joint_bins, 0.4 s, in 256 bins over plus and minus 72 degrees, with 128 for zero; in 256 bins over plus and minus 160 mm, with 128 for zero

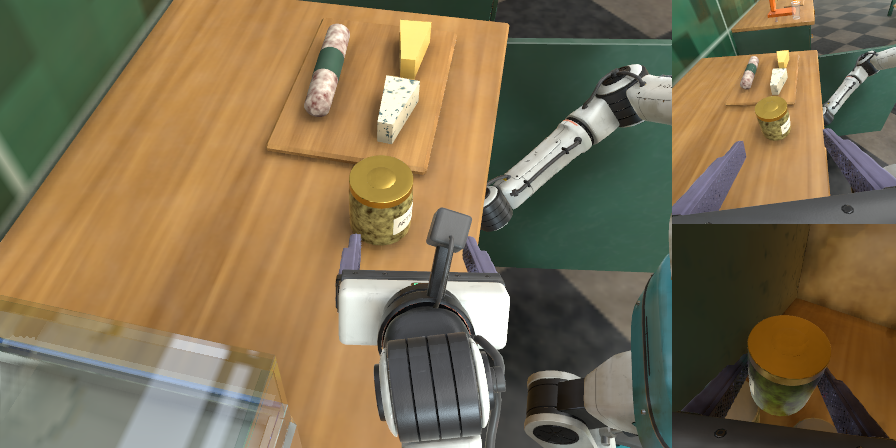R joints 26 53 -65 102 -10 -29 -109, 547 -204 646, 79 29 -54, 34 -94 -1, 86. L joints 70 38 -27 110 -77 88 -10, 432 64 1100, 16 -80 -57, -98 -19 0, 104. Torso joints 254. Camera 394 440 1620, 18 -59 -79, -97 -25 -4

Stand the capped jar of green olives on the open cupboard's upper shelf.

141 98 131 91 129 116 131 152 128 128 128 128 128 128 128 207 128
